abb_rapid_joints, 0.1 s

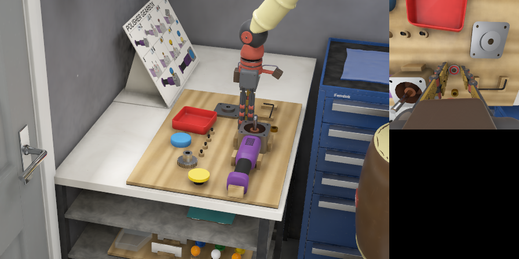R joints 21 17 34 94 0 35 -21, 537 -194 36, 0 0 -100, -1 -100 0, 35. Torso joints 258. Base. Camera 385 1549 943, 15 -87 -48, -98 -19 2
MoveAbsJ [21.1,17.4,33.7,93.9,0.3,34.6,-20.6], vmax, fine, tool0;
g_MoveTo 35.1;
Set_torso [258.2];
Set_base [0.0,0.0,0.0];

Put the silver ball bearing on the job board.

MoveAbsJ [21.1,17.3,33.7,94.1,0.3,34.6,-20.6], vmax, fine, tool0;
g_MoveTo 39.8;
Set_base [0.1,0.0,0.0];
